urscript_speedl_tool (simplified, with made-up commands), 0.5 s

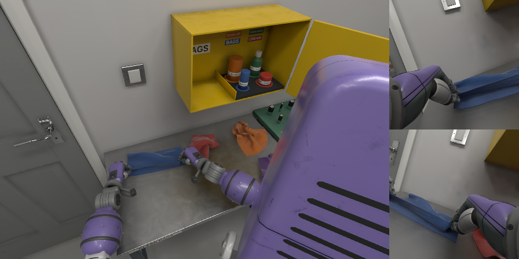R -47 800 604, -50 80 33, -32 -53 78, 0, tips 12 46 123, 21 48 125, 3 52 127, -12 47 122. L -286 799 541, 13 80 59, 32 53 -78, 0, tips 16 -39 126, 22 -53 127, 3 -49 126, -13 -47 122. Base. Camera 824, 1 70 71, 100 -2 0

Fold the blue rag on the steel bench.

right: speedl(in_tool([0.001, -0.021, -0.010, -0.12, 0.00, -0.04]), a=5)
right: rq_move(255)
right: set_thumb([0.000, 0.000, 0.000])
right: set_index([0.000, 0.000, 0.000])
right: set_middle([0.000, 0.000, 0.000])
right: set_ring([0.000, 0.000, 0.000])
left: speedl(in_tool([-0.001, 0.014, -0.008, 0.11, -0.01, 0.05]), a=5)
left: rq_move(255)
left: set_thumb([0.000, 0.000, 0.000])
left: set_index([0.000, 0.000, 0.000])
left: set_middle([0.000, 0.000, 0.000])
left: set_ring([0.000, 0.000, 0.000])
set_base([0.000, 0.000, 0.000])
